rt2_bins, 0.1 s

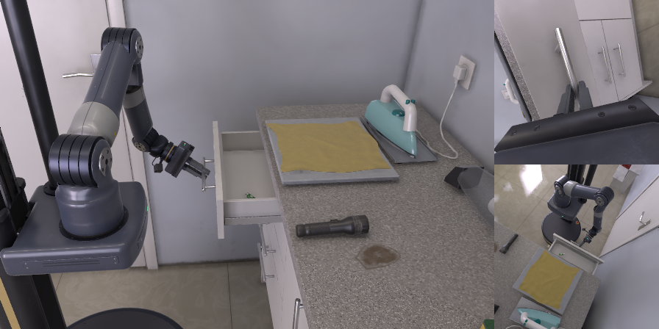R 331 348 34, 83 -25 -49, -51 0 -86, 12. Camera 355 -883 821, 8 85 -52, 100 -9 1

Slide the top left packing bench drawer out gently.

0 119 128 128 128 128 128 254
